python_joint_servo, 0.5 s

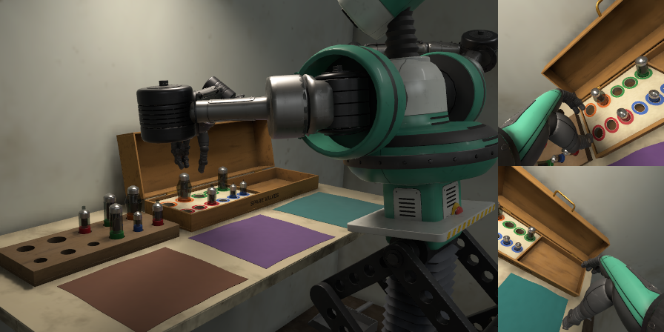R joints 12 111 6 127 87 -57 45, 459 -305 1039, 0 0 -100, 100 0 0, 96, tips 15 -12 123, 21 106 124, 4 106 125, -13 107 122, -28 104 102. L joints 91 48 -83 112 51 -79 70, 545 124 939, 1 0 -100, -100 -5 -1, 48, tips 15 -15 124, 24 -78 125, 7 -79 125, -10 -41 66, -21 -39 60. Torso joints 225. Base. Camera -399 932 1209, 66 -72 -21, -73 -68 2
right.servo_j([0.212, 1.933, 0.107, 2.215, 1.523, -0.991, 0.787])
right.gripper.move(0.096)
right.move_thumb(0.015, -0.012, 0.123)
right.move_index(0.021, 0.106, 0.124)
right.move_middle(0.004, 0.106, 0.125)
right.move_ring(-0.013, 0.107, 0.122)
right.move_little(-0.028, 0.104, 0.102)
left.servo_j([1.594, 0.830, -1.456, 1.960, 0.892, -1.375, 1.218])
left.gripper.move(0.048)
left.move_thumb(0.015, -0.015, 0.124)
left.move_index(0.024, -0.078, 0.125)
left.move_middle(0.007, -0.079, 0.125)
left.move_ring(-0.010, -0.041, 0.066)
left.move_little(-0.021, -0.039, 0.060)
torso.move(0.225)
base.move(0.000, 0.000, 0.000)

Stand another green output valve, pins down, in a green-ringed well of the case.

right.servo_j([0.211, 1.934, 0.108, 2.215, 1.522, -0.991, 0.787])
left.servo_j([1.538, 1.181, -1.392, 2.025, 0.982, -1.221, 0.977])
left.move_middle(0.007, -0.078, 0.125)
left.move_little(-0.021, -0.040, 0.059)
